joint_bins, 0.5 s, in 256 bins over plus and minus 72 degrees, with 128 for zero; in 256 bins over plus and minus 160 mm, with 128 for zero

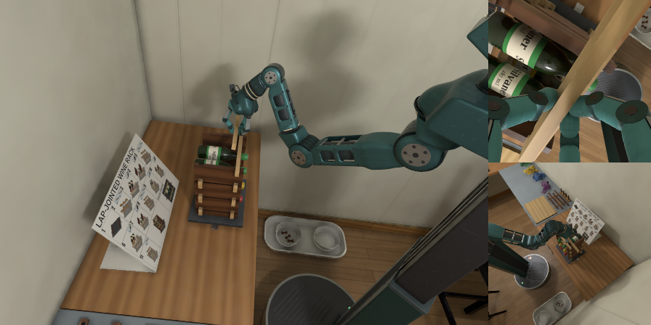R joints -5 47 99 27 -107 160, 587 99 358, 3 6 -100, -74 -67 -6, 6, tips 0 -21 152, 6 4 147, -6 3 148. Torso joints 782. Base. Camera 34 710 1026, 45 -54 -71, -70 -71 10

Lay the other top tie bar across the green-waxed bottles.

107 136 100 111 150 133 24 128 128 128 128 128 128 128 128 128 128 128 128 128
